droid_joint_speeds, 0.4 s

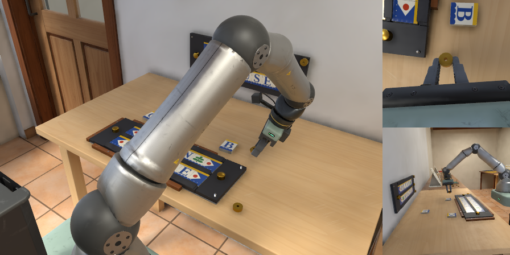R joints 21 42 14 90 15 60 59, 583 -33 912, -9 39 -92, 98 22 0, 23. Torso joints 511. Base. Camera -206 -361 1512, 69 50 -53, 59 -81 0

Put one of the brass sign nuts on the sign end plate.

[0.01, 0.10, 0.03, -0.04, -0.04, -0.03, -0.08, 1.00, -0.001, 0.000, 0.000, 0.000]
